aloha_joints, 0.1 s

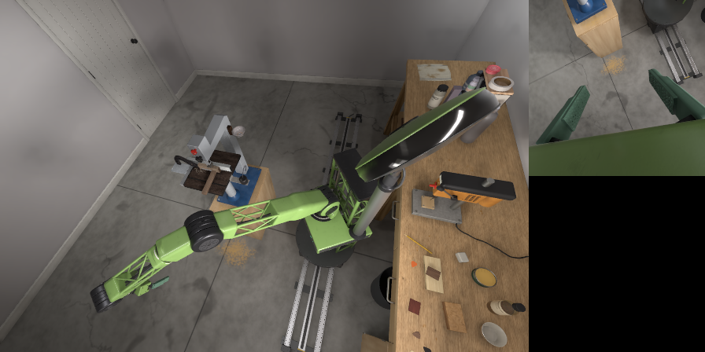R joints -13 52 54 -17 100 -32, 978 136 1110, -36 -37 -86, -71 70 0, 103. Torso joints 637. Base. Camera 338 478 2181, 0 -54 -84, -95 26 -16
[-0.220, 0.916, 0.937, -0.290, 1.749, -0.560, 0.99, 0.637, 0.000, 0.000, 0.000]

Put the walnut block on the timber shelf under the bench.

[-0.221, 0.917, 0.936, -0.291, 1.750, -0.560, 0.99, 0.637, 0.018, 0.027, -0.072]
